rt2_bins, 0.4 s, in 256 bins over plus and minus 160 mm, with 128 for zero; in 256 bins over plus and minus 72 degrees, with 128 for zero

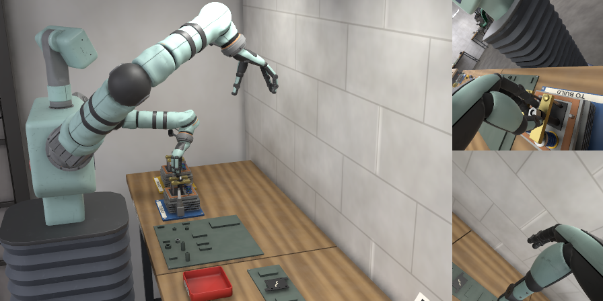R 485 -284 1464, 0 0 -100, 100 0 0, 81, tips 13 -10 103, 18 89 104, 3 90 105. L 379 390 1025, 0 0 -100, 52 86 0, 10, tips 13 -27 105, 21 -50 106, 4 -49 105. Base. Camera 84 -1640 1756, 22 93 -30, 97 -24 -3

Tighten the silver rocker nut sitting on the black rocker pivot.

0 127 129 129 128 128 128 0 128 128 128 128 128 128 128 128 128 128 129 128 128 128 213 183 128 132 128 127 123 127 129 123 128 128 128 128
